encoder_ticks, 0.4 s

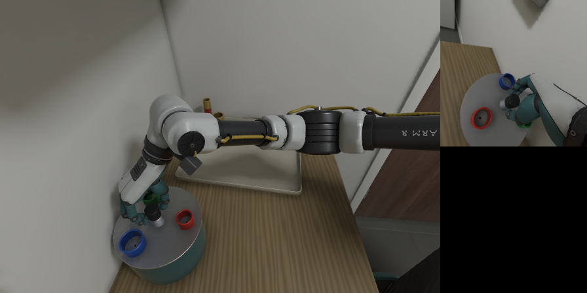R joints 35 63 80 63 -77 -6, 513 -607 908, -1 0 -100, 100 -6 -1, 32, tips 13 24 124, 24 70 125, 7 72 126, -10 43 56, -22 42 51. Torso joints 240. Base. Camera 520 -283 1325, -39 -63 -67, -80 59 -9
2450,2768,2959,2762,1177,1977,32,13,24,124,24,70,125,7,72,126,-10,43,56,-22,42,51,240,0,0,2048

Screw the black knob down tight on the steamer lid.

2642,2700,2756,2824,1025,1562,22,15,29,124,23,65,125,7,65,125,-10,40,66,-21,39,60,240,0,0,2048
